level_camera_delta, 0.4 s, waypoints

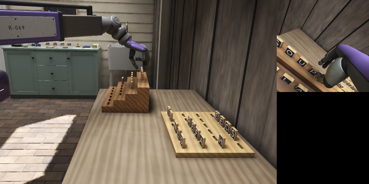R 15 194 1077, 12 99 -1, 99 -12 8, 20, tips 15 30 122, 24 65 123, 7 65 123, -9 31 78, -18 32 70. Base. Camera 382, 1 29 96, 100 -3 0

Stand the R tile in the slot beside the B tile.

R580509376501502501500t500500500i500500500m500500500r500500499l500500501 B500500500
